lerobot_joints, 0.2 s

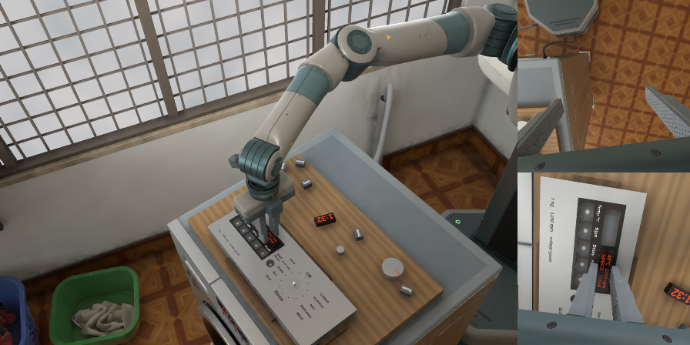R joints 104 20 -123 45 -60 80 113, 803 -285 68, 1 0 -100, -100 9 -1, 20. L joints 119 49 -90 110 -64 104 -116, 507 262 268, 0 0 -100, 0 100 0, 128. Torso joints 711. Camera 1179 242 1049, -37 -53 -76, -76 64 -8
{"right_j1.pos": 104.1, "right_j2.pos": 20.4, "right_j3.pos": -123.3, "right_j4.pos": 44.7, "right_j5.pos": -60.2, "right_j6.pos": 80.2, "right_j7.pos": 113.1, "right_grip.pos": 16, "left_j1.pos": 119.5, "left_j2.pos": 48.5, "left_j3.pos": -90.2, "left_j4.pos": 109.6, "left_j5.pos": -63.8, "left_j6.pos": 103.6, "left_j7.pos": -115.7, "left_grip.pos": 100, "t1.pos": 710.8}

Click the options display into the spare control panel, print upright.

{"right_j1.pos": 103.4, "right_j2.pos": 20.2, "right_j3.pos": -123.4, "right_j4.pos": 44.1, "right_j5.pos": -60.1, "right_j6.pos": 80.2, "right_j7.pos": 112.7, "right_grip.pos": 0, "left_j1.pos": 119.4, "left_j2.pos": 48.3, "left_j3.pos": -90.2, "left_j4.pos": 109.2, "left_j5.pos": -63.8, "left_j6.pos": 103.7, "left_j7.pos": -115.9, "left_grip.pos": 100, "t1.pos": 709.8}
